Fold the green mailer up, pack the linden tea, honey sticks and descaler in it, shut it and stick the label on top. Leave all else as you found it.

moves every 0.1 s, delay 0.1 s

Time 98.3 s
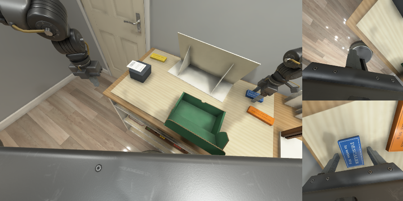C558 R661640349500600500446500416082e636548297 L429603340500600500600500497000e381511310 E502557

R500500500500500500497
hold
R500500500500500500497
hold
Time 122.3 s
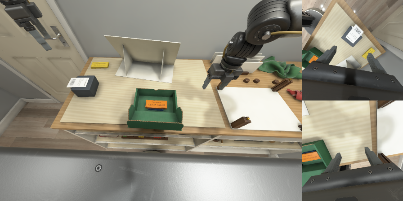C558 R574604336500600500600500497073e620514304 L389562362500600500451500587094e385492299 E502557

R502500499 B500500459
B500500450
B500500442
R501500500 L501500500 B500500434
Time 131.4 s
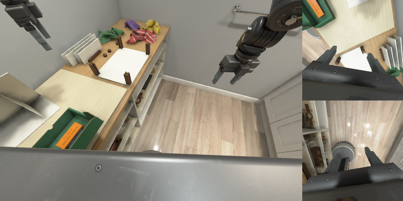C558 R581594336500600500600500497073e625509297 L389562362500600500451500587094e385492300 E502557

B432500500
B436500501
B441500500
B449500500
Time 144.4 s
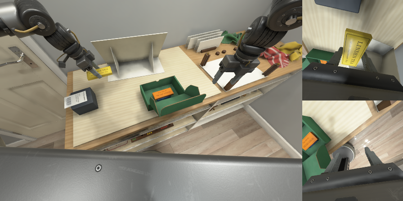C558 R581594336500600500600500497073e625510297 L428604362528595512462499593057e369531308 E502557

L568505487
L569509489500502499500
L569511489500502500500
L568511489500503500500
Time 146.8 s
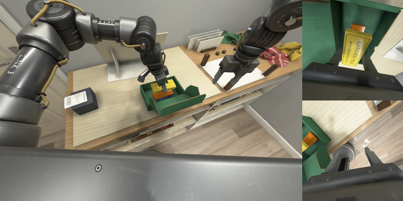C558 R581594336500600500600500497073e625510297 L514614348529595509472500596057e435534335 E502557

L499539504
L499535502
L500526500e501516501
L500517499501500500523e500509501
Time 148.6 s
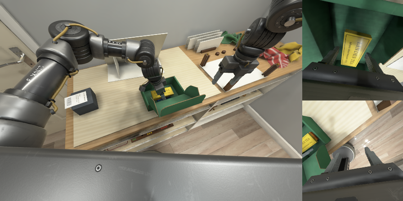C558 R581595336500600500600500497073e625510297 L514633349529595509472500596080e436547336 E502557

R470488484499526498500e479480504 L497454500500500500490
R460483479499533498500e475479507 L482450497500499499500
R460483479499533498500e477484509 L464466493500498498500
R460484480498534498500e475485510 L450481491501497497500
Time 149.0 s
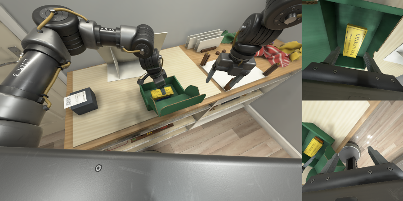C558 R571590331502600499595498468097e618503298 L511618348530595509471499596070e431537335 E502557

R460485481498534498500e474485509 L443490491501497497500
R461485481498534498500e474485508 L440494491501497496500
R461485480498534498500e474486507 L444494490500497497500
R461484479498534499500e473487506 L464496493500497498500
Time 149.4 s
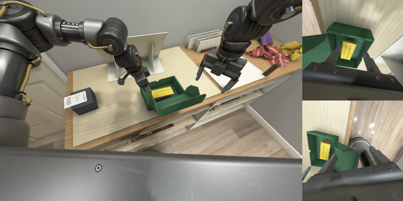C558 R556584323504600496570494429099e608497301 L490613345534593512467499594070e407535331 E502557

R464485480498531499500 L486499497
R478491488499520499500 L500500500
R494498496499509500500
hold
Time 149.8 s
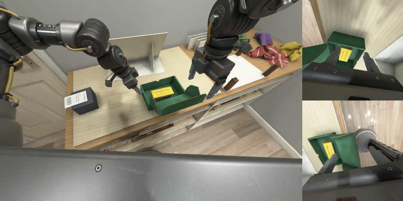C558 R543579316504600493536492407099e599492304 L481612343535593513465500594070e397535328 E502557

hold
hold
hold
hold
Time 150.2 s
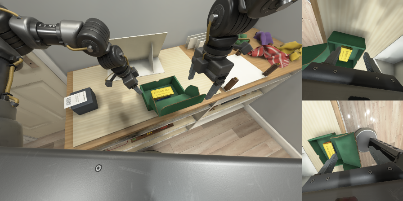C558 R542579316503600492534491406099e599492304 L481612343535593513465500594070e397535328 E502557

R499500501
hold
hold
hold
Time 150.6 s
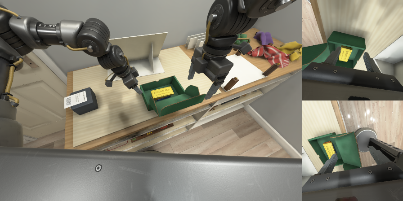C558 R542579316503600492534491406099e598492304 L481612343535593513465500594070e397535328 E502557

R490514496 L507512503500501500500
R480529493 L513523506
R475537492 L511527505
R476536493 L505522504e507514504
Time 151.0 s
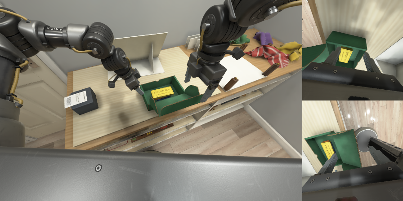C558 R538584315503600492534491406099e594495309 L483616345535593513466500594070e400539330 E502557

R482534494 L501517500e503508502
R489532496 L500514499e502509501
R496532500 L500508499
R498527505
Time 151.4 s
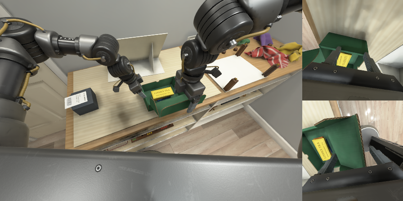C558 R531599312503600492534491407099e586504317 L485623345536593513465500594070e402543331 E502557

R494510518e492506505 L500507499
R489490531e490492498
R486476538
R486473538
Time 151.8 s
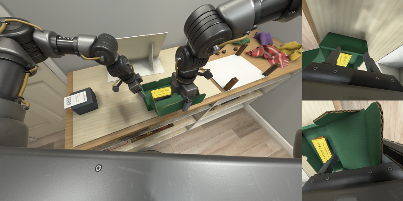C558 R528603319503600492534491407099e582507320 L485623345536592514465500594070e401543330 E502557

R486477542
R485482544
R485490545
R484497545
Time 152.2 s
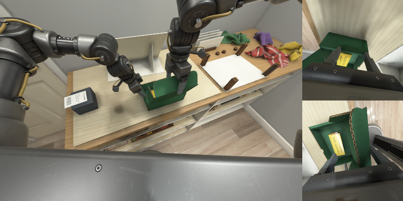C558 R523593334503600491534490407099e575503319 L485623346536592514465500594069e401543331 E502557

R484506545e466508507
R485515543e465513508
R486524539
R488530535
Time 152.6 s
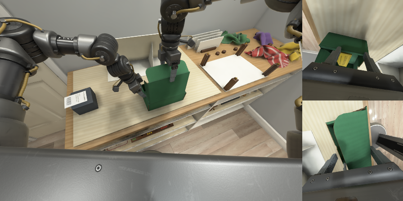C558 R516595352503600491534490407099e562506322 L485623346536592514465500594069e401543331 E502557

R491531526
R495530517500500499500
R499526506494500497500
R502521497489500496500
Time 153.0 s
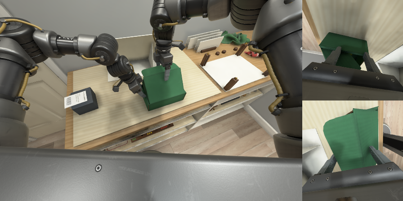C558 R512606362503600491534490407099e551516325 L485623345536592514465500594069e401543330 E502557

R503518489491500497500
R506518484
R507516484505500502496
R505516487514500505500
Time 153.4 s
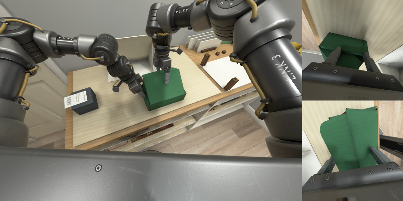C558 R514612359508597479533477409102e546523326 L485623345536592514466500594069e401543331 E502557

R504517491519500507500
R502520495521500508507
R498524505519500507500
R496521511514500505500
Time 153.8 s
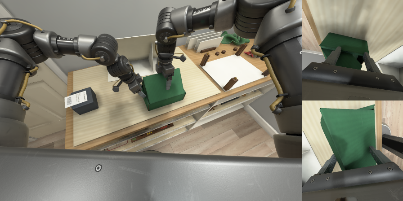C558 R515616355502600495534495406099e562521328 L485623346536592513465500594070e401544331 E502557

R497511510514500505500e515502500
R498503505519500507500
R500495502521500508500
R501493500519500508485
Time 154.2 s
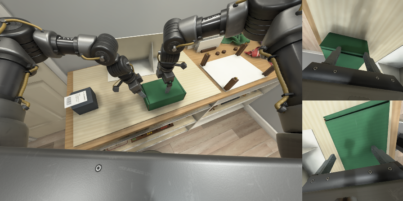C558 R515620357495599515534515407110e569522328 L485623345536592514466500594069e401543331 E502557

R501497498513500505500
R502502496506500502470
R502504495502500501500
R503503495500500500497
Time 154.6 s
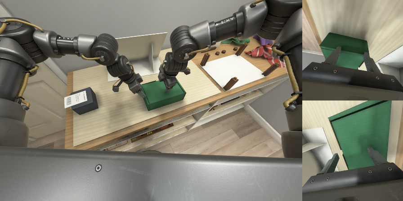C558 R515618355488594532532534412082e575521327 L485623345536592513466500594069e401543331 E502557

R502506496492500497500
R502509498484500494500
R501511499479500492500
R501511499478499492500
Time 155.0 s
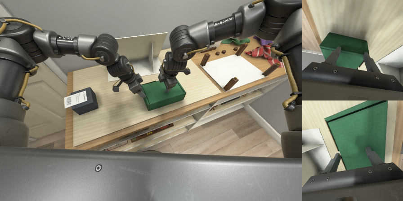C558 R515620354491597524533526409078e573522328 L485623345536592513466500594069e401543331 E502557

R501510499478500492500e468508504
R501508500479500493497e465508503
R499505501487500495500
hold
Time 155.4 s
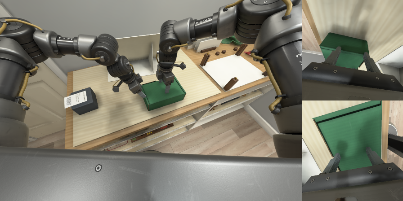C558 R516623354502600494534494406076e561525329 L485623345536592513466500594069e401543331 E502557

hold
hold
hold
hold
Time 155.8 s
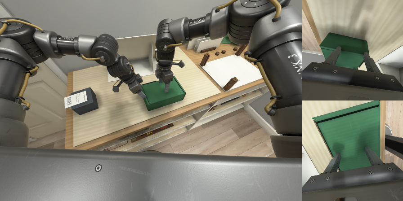C558 R516623354504600491534490406075e559526329 L485623345536592513466500594069e401544331 E502557

R503482499498500500481 L491490497499500502500
R510462497498501501460 L480473493498500504500
R527462493500504503460 L466464486497500509500
R545478485501507505460 L453467478497501513468
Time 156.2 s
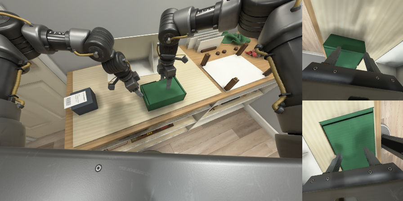C558 R518614352503599490533490406060e562520326 L480617343533594512466500594070e399539328 E502557

R557490484501508506460e573492486 L448472482501506511500e472467480
R559494485501508506462e572495481 L450477492506513507460
R556495486501508506500e569498476 L456484505512520500472
R554493486501509506500e568500471 L462488513517525494500
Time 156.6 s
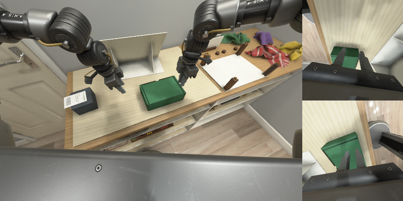C558 R540609347494600492523494403011e588516322 L459606338522597513477492597034e387527321 E502557

R554493485501509506500e564502467 L467490517520528491500
R556493484501509506500e562504462 L469489517522529491500
R557495484501508506500e557506459 L471489517522529491500
R558495486501508506500 L471489517521529491500
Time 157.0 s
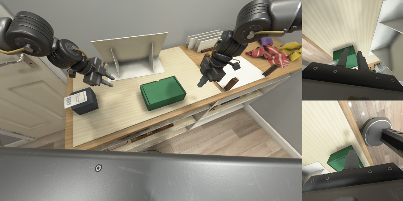C558 R566606340483598496510498400000e622517304 L445601345544585528517462591027e359536300 E502557

R556494486501508505500 L471489516521529490500
R552495487501508505500 L470489516521529490500
R534497491501505503500 L469489515522530490500
R514499496 L469488515522530490500
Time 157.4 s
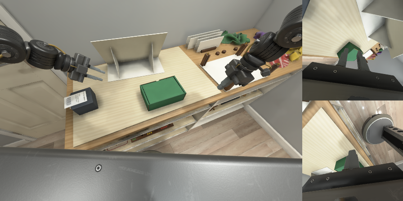C558 R585604336476597500500500400000e636521290 L435597351564572528540438568027e350542286 E502557

L470490514521529490500
L468490514521529490500
L469490513521529490500
L472489511520527491500
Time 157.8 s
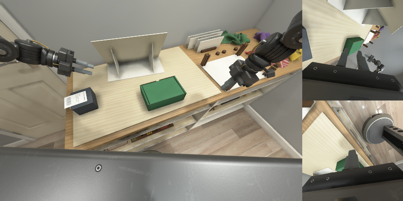C558 R586604335476597500500500400000e639522286 L422592356582555517549417527027e347546280 E502557

L483493507513518494500
L494497503
L500500500501502500500
hold
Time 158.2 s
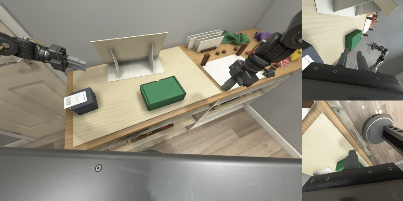C558 R586604335476597500500500400000e639522286 L415590359588547506547412503027e350545286 E502557

hold
hold
hold
R501500500 L501501500
R501500500
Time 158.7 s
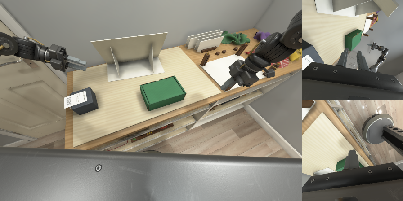C558 R586604335476597500500500400000e639522287 L416590359588547506547412503027e350545286 E502557

R501500500 L501500499
hold
hold
hold
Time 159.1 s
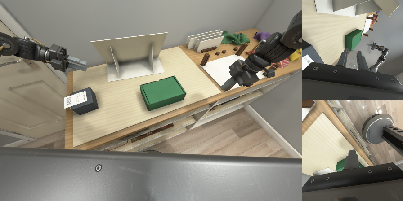C558 R586604335476597500500500400000e639522287 L416590359588547506547412503027e350545286 E502557

B500500504
B500500516
B500500534
R498499501 L497500499 B500500551
R497499501500500500500 L496501499500499500500 B500500563
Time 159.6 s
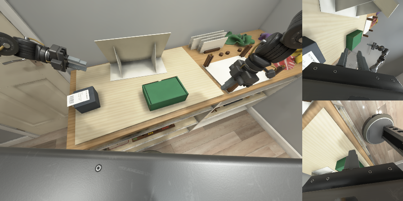C558 R586604335476597500500500400000e638522286 L416590359588547506547412503027e349545286 E502557

B500500569
R499500500 L499500499 B500500571
B500500565
B500500556
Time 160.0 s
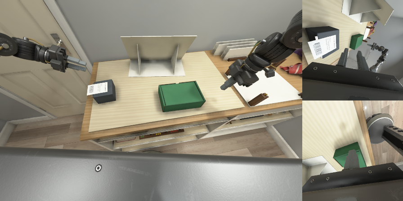C558 R586604335476597500500500400000e639522287 L416590358588547507547412504027e350545285 E502557

B500500543
R501500499 L502500501 B500500524
R502500499
R503500499 L504499501
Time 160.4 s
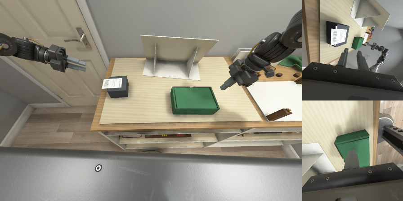C558 R586604335476597500500500400000e639522287 L416590359588547507547412504027e350545286 E502557

hold
R501500499
hold
hold
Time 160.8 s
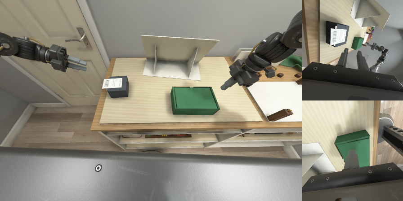C558 R586604335476597500500500400000e639522286 L416590359588547507547412504027e349545286 E502557

hold
hold
L500516500
L499533499
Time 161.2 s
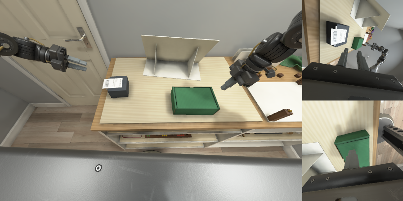C558 R586604335476597500500500400000e639522286 L416590359588547507547412504027e349545286 E502557

L498543499
L498540500
L499526499
hold
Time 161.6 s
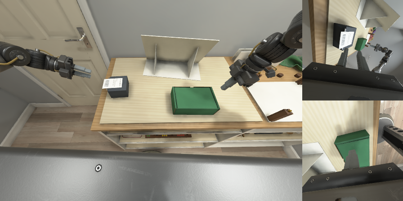C558 R587604335476597500500500400000e639522286 L416605359588547507547412504027e351551288 E502557

hold
hold
L500500500
hold
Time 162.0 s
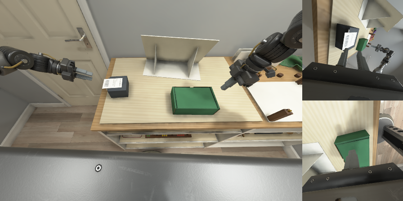C558 R586604335476597500500500400000e639522287 L415607358588547507547412504027e350552288 E502557

hold
L500500500
hold
hold
L505518501
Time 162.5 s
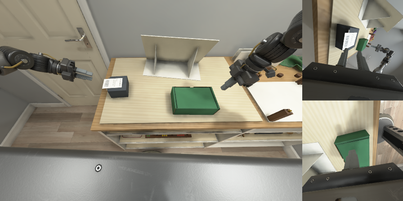C558 R586604335476597500500500400000e639522286 L415607359588547507547412504027e350552288 E502557

L511535502
L516540502
L518533502
L519519502
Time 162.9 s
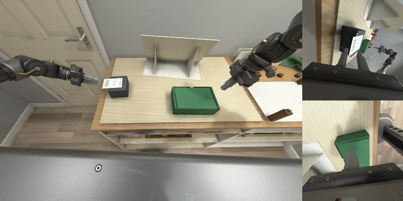C558 R586604335476597500500500400000e639522286 L420620359588547506547412504027e353557291 E502557

L519507501
L519500501
L518499501
L511496501
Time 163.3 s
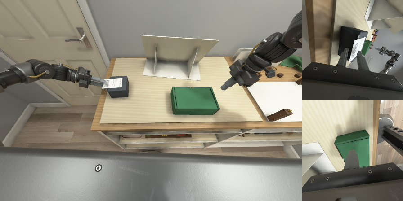C558 R586604335476597500500500400000e639522286 L428623360588547507547412504027e355561294 E502557

L504492501
L500489500
L500490499
L500493499
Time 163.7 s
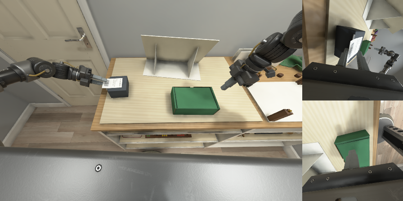C558 R586604335476597500500500400000e639522286 L430620360588547507547412504027e355560294 E502557

hold
hold
L500500500500500500473
hold
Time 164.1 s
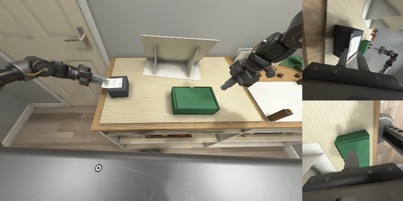C558 R586604335476597500500500400000e639522286 L430619360588547507547412504027e355559293 E502557

L500500500
hold
hold
hold
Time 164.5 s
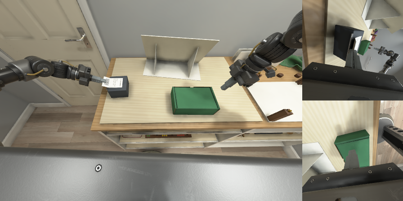C558 R587604335476597500500500400000e639522286 L430619360588547507547412504000e355559294 E502557

L501498500
L502490500
L503479500
L504470500e496486498
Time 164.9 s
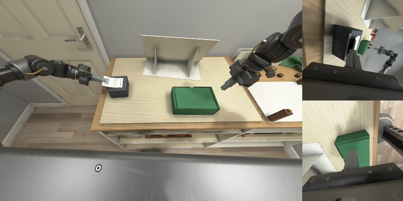C558 R586604335476597500500500400000e639522286 L431616360588547507547412504000e355559293 E502557

L503465500e495483498
L503463500e497483496
L503463500
L502475500
